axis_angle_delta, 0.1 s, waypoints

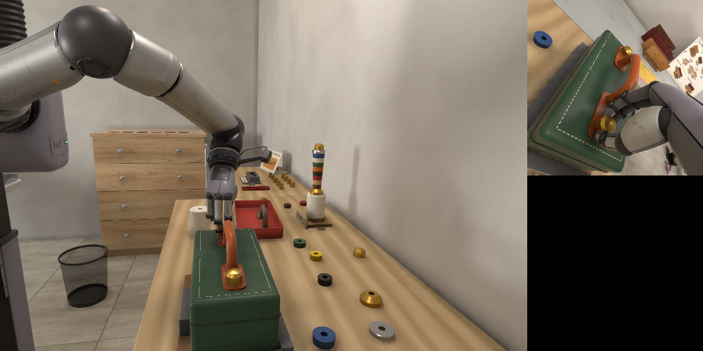R 481 -199 940, 0 0 -100, -23 -97 0, 17, tips 12 24 104, 20 53 106, 5 53 105, -8 34 54. Base. Camera 451 -782 1168, 17 96 -21, 99 -17 2

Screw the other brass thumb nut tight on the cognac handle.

position: 0.0 -0.1 0.0; rotation: 0.00 0.00 -1.00 43.3; gripper: 0.2; thumb: 0.3 2.2 -0.8; index: -0.2 -1.1 -0.4; middle: 0.0 -1.0 -0.4; ring: 0.0 0.0 -0.3
base: 0.0 0.0 0.0
